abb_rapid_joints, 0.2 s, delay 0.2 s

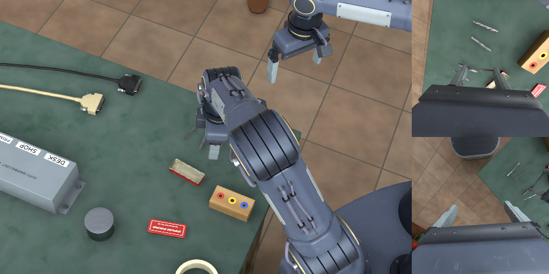R joints -44 36 -10 75 -10 81 38, 445 25 175, 0 0 -100, 0 100 0, 110. L joints 0 16 3 110 -26 54 77, 421 239 54, 6 0 -100, -86 50 -5, 59. Torso joints 390. Camera -312 712 1340, 48 -30 -82, -48 -88 4
T_ROB_R: MoveAbsJ [-44.4,35.7,-10.2,75.3,-10.4,81.5,38.1], vmax, fine, tool0;
T_ROB_R: g_MoveTo 110.0;
T_ROB_L: MoveAbsJ [0.5,16.2,3.1,110.0,-26.4,54.0,77.2], vmax, fine, tool0;
T_ROB_L: g_MoveTo 58.6;
Set_torso [389.8];

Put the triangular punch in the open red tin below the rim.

T_ROB_L: MoveAbsJ [-0.5,10.1,-4.4,113.0,-27.8,50.3,106.7], vmax, fine, tool0;
T_ROB_L: g_MoveTo 48.6;
